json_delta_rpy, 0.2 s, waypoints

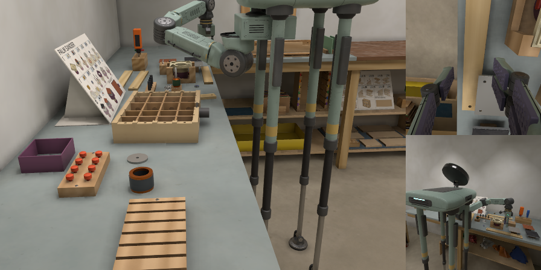R 321 -493 114, 0 -5 -100, 100 8 0, 53. Base. Camera 421 1468 455, -4 -93 -38, -100 4 -1

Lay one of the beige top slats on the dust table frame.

{"arm": {"position": {"x": -0.4, "y": -3.7, "z": -24.7}, "rotation": {"roll": 2.6, "pitch": 0.2, "yaw": -3.5}}, "base": {"forward": 0.0, "left": 0.2, "turn_left": 0.0}}
